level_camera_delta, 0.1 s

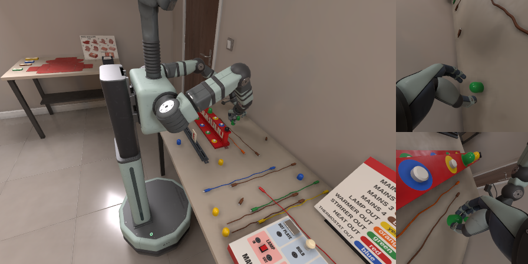R 268 617 965, 26 96 11, -40 0 92, 17, tips 13 23 104, 20 52 105, 5 53 105, -9 36 47. L 349 667 1139, 16 96 22, -81 0 59, 45, tips 13 -10 105, 20 -68 105, 5 -68 105, -8 -34 55. Base. Camera 714, 4 60 80, 100 -7 0

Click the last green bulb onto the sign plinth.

R480477496500500500485t502517495i499491497m501492496r500500500 L499515499500500500492t500496500i500505500m500505500r500500500 B500500500
